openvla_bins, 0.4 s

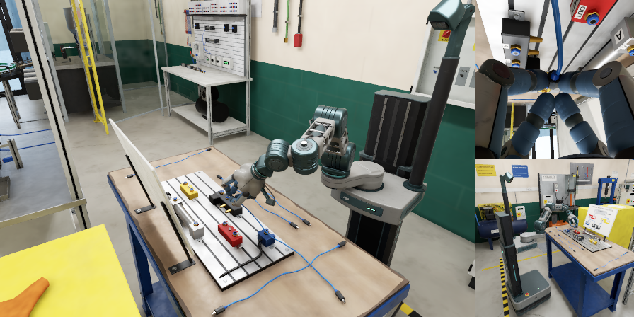R -17 123 1046, -50 50 70, -86 -39 -33, 14, tips 0 -21 156, 17 0 155, 0 11 152, -12 0 152. Base. Camera 706, -1 -90 -43

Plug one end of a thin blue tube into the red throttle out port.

105 150 109 144 114 122 0 128 129 127 128 128 128 128 128 128 128 128 128 128 128 128
